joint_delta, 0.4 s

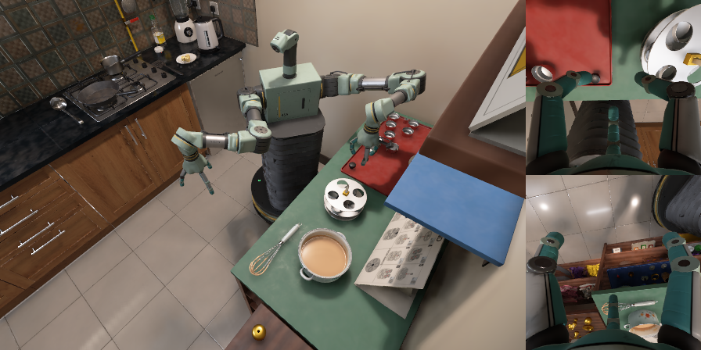R joints 98 -4 74 94 31 134 -52, 427 -485 188, 0 0 -100, 0 100 0, 142, tips 0 -82 147, 71 41 147, -71 41 147. L joints 117 47 -103 112 -107 109 6, 444 232 177, 1 0 -100, 93 -37 1, 70, tips 0 43 146, 37 -21 147, -37 -21 146. Torso joints 244. Base. Camera 1181 -296 1069, -63 6 -77, 18 98 -6

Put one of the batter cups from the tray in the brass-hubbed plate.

R500500500500500500500500 L510691465679450506489501t500500500i500500500m500500500 B500500500
